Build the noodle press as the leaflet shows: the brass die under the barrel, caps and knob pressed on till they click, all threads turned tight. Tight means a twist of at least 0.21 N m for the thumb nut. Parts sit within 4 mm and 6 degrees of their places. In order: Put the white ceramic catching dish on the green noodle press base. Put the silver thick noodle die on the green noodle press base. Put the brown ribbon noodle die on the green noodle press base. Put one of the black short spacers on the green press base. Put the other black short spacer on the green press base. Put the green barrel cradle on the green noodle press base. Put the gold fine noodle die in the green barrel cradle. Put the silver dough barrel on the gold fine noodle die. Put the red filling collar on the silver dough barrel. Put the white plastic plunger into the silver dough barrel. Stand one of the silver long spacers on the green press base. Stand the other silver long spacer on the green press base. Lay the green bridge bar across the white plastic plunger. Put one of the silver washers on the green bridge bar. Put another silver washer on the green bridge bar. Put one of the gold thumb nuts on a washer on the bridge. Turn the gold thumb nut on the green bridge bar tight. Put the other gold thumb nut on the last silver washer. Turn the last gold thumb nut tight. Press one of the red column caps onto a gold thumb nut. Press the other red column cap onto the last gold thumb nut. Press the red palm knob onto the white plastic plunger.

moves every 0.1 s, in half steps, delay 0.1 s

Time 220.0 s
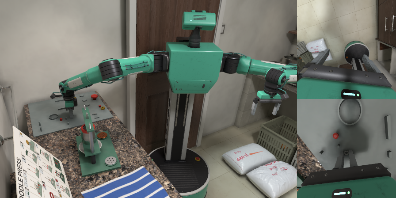C528 R384697555500600500470500595015e455600515 L659656512501600500400501494110e729619569

R501502502500500500497
hold
R501502504500500500497
hold
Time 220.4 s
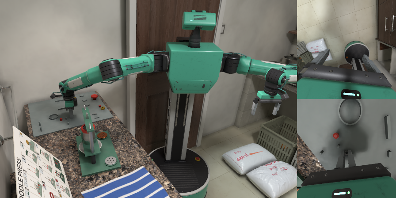C528 R384697554500600500470500595006e455600515 L659657512501600500400501494110e729619569

R501502504500500500497
hold
hold
hold
R501498502
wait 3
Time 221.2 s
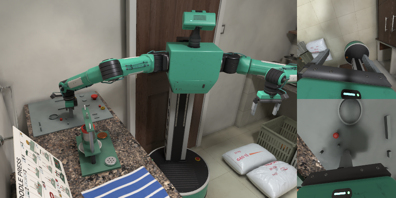C528 R384697555500600500470500595000e455600515 L659656512501600500400501494110e729619569

R501500502500500500535
hold
hold
hold
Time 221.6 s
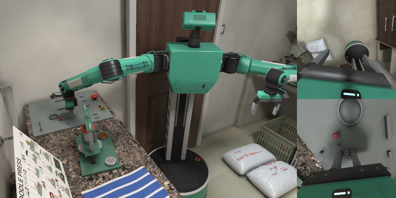C528 R384698555500600500470500595035e455600515 L659656512501600500400501494110e729619569

R501496502
R501486502
R501476504
R501468504
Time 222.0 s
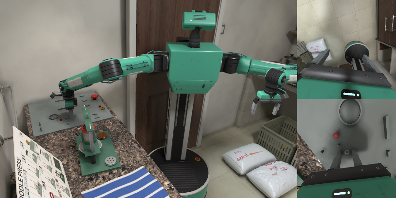C528 R384696555500600500470500595035e456599515 L659656512501600500400501494110e729619569

R503464501
R503466501
R501474502
R501484502
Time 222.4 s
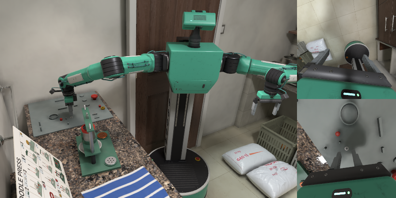C528 R384689555500600500470500595035e458596515 L659656512501600500400501494110e729619569

R501494502
hold
hold
R501518504
R501536504
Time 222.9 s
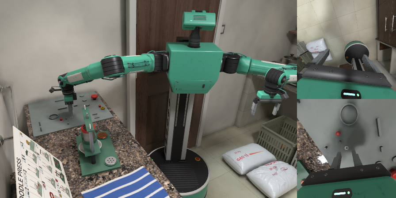C528 R384688555500600500470500595035e458595514 L659656512501600500400501494110e729619569

R499540503
R499534503
R501518504
R503504501
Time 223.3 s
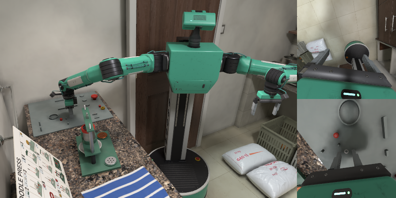C528 R384696555500600500470500595035e456599515 L659656512501600500400501494110e729619569

hold
hold
hold
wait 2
R501500502
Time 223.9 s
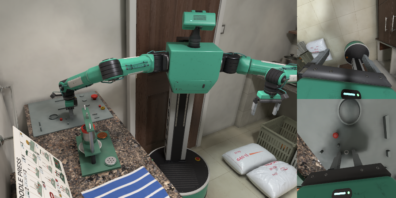C528 R384697555500600500470500595035e455599515 L659656512501600500400501494110e729619569

R501504502
R501506502
R499506503
R501506502
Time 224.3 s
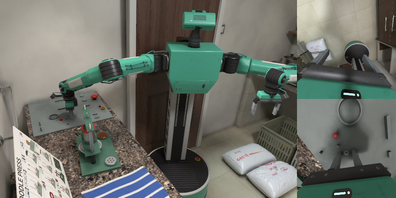C528 R384698555500600500470500595035e455600515 L659656512501600500400501494110e729619569

R501498502
hold
hold
hold
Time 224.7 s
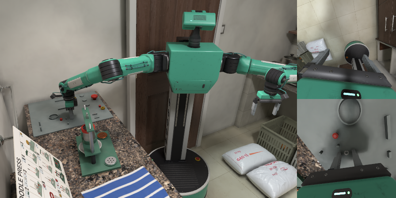C528 R384698555500600500470500595035e455600515 L659656512501600500400501494110e729619569

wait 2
R501498502500500500497
hold
R501498502500500500497
hold
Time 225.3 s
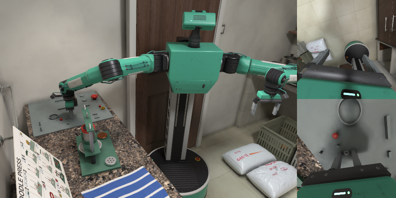C528 R384698555500600500470500595032e455600515 L659656512501600500400501494110e729619569

R501498502500500500497
hold
R501498502500500500497
hold
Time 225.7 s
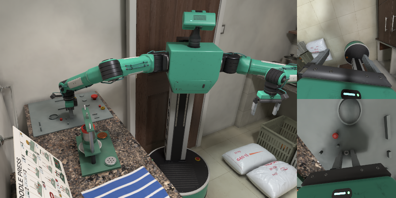C528 R384698555500600500470500595024e455600515 L659656512501600500400501494110e729619569

R501498502500500500497
hold
R501498502498500501497
hold
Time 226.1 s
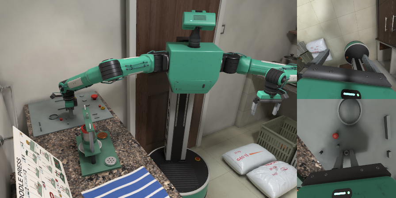C528 R384698555500600500470500595021e455600515 L659656512501600500400501494110e729619569

R501498502500500500497
hold
R501502502500500500497
hold
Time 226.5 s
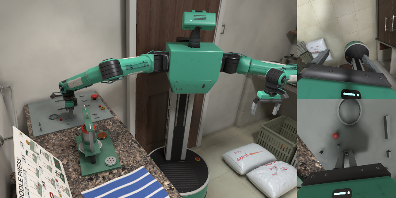C528 R384697555500600500470500595015e455600515 L659656512501600500400501494110e729619569

R501502502500500500497
hold
R501502502500500500497
hold
